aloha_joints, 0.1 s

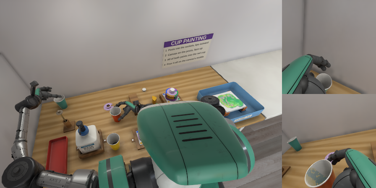R joints 82 31 -91 104 17 -31 131, 536 139 69, 1 86 -51, 100 0 1, 86, tips 15 -4 124, 24 97 125, 7 97 125, -10 41 60, -21 39 55. L joints 112 71 -98 66 111 -35 41, 695 484 209, 47 -60 -65, -79 -61 -1, 87, tips 15 5 124, 24 -98 126, 7 -98 125, -10 -41 66, -22 -39 60. Torso joints 180. Base. Camera -73 150 848, 67 -18 -72, -29 -96 -3
[1.948, 1.239, -1.711, 1.160, 1.932, -0.612, 0.720, 0.91, 0.015, 0.005, 0.124, 0.024, -0.098, 0.126, 0.007, -0.098, 0.125, -0.010, -0.041, 0.066, -0.022, -0.039, 0.060, 1.425, 0.533, -1.585, 1.823, 0.289, -0.536, 2.280, 0.90, 0.015, -0.004, 0.124, 0.024, 0.097, 0.125, 0.007, 0.097, 0.125, -0.010, 0.041, 0.060, -0.021, 0.039, 0.055, 0.180, 0.000, 0.000, 0.000]

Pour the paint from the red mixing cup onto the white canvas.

[1.950, 1.241, -1.711, 1.164, 1.929, -0.612, 0.724, 0.91, 0.015, 0.004, 0.124, 0.024, -0.097, 0.126, 0.007, -0.098, 0.125, -0.010, -0.041, 0.065, -0.021, -0.039, 0.060, 1.510, 0.641, -1.619, 1.906, 0.362, -0.508, 2.276, 0.92, 0.015, -0.005, 0.124, 0.024, 0.098, 0.125, 0.007, 0.098, 0.125, -0.010, 0.041, 0.064, -0.021, 0.039, 0.057, 0.180, 0.000, 0.000, 0.000]
